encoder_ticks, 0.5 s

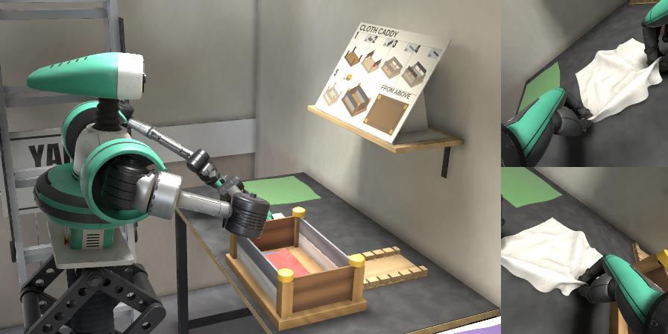R joints 80 20 -95 99 -146 73 -88, 500 57 822, 0 12 -99, 100 -1 0, 0, tips 16 40 125, 25 49 125, 6 49 125, -10 43 56, -22 42 51. L joints 91 72 -108 120 41 -47 70, 480 242 824, -1 -7 -100, -100 1 1, 0, tips 13 -40 125, 24 -49 125, 7 -51 127, -10 -43 56, -22 -42 51. Torso joints 242. Base. Camera -191 -1497 1660, 37 87 -34, 92 -39 2
2954,2277,963,3173,389,2876,1049,0,16,40,125,25,49,125,6,49,125,-10,43,56,-22,42,51,3078,2869,818,3411,2510,1508,2849,0,13,-40,125,24,-49,125,7,-51,127,-10,-43,56,-22,-42,51,242,0,0,2048

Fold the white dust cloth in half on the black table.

2952,2275,961,3171,388,2875,1049,0,21,81,101,16,28,115,4,29,112,-11,42,56,-21,41,51,3075,2868,818,3410,2508,1509,2850,0,20,-83,100,17,-29,115,3,-29,112,-11,-43,56,-21,-42,51,242,0,0,2048
